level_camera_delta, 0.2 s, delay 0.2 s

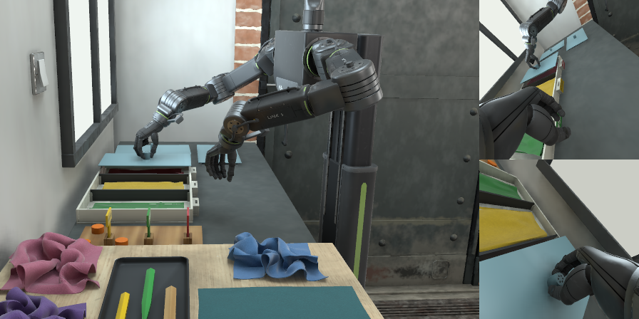R -298 426 1689, -2 100 0, -90 -1 -44, 14, tips 13 26 104, 20 53 105, 6 52 105, -8 35 47, -18 35 43. L -24 389 1342, 7 100 5, 56 0 -83, 18, tips 13 -24 104, 17 -55 105, 4 -55 105, -11 -55 102, -23 -56 92. Base. Camera 501, 1 25 97, 100 -3 0

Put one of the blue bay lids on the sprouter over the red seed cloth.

R502503482500500500486t501515495i499493498m499491496r500499500l500500500 L500500500500500500499t500500500i500499500m500500500r500501500l500500500 B500500500
